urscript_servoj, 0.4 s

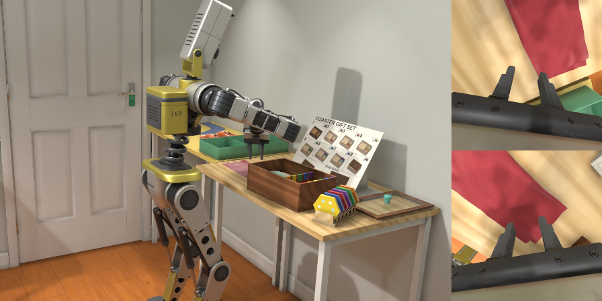R joints 67 13 -83 98 63 -88 32, 397 34 86, 10 10 -99, 77 -63 1, 40. L joints 76 38 -87 83 89 -83 -85, 484 178 85, -11 -10 -99, -78 63 2, 40. Torso joints 433. Base. Camera -922 -1793 686, 52 82 -25, 85 -53 4
servoj([1.1746, 0.2309, -1.4466, 1.7185, 1.1060, -1.5371, 0.5581]) # right
rq_move(163) # right
servoj([1.3347, 0.6568, -1.5271, 1.4409, 1.5455, -1.4510, -1.4805]) # left
rq_move(162) # left
set_torso([0.433])
set_base([0.000, 0.000, 0.0000])

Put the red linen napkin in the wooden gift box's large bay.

servoj([1.0680, 0.0436, -1.4542, 1.7226, 0.8937, -1.6822, 1.3191]) # right
servoj([1.3378, 0.5109, -1.5681, 1.3858, 1.5738, -1.5136, -1.9980]) # left
set_torso([0.434])
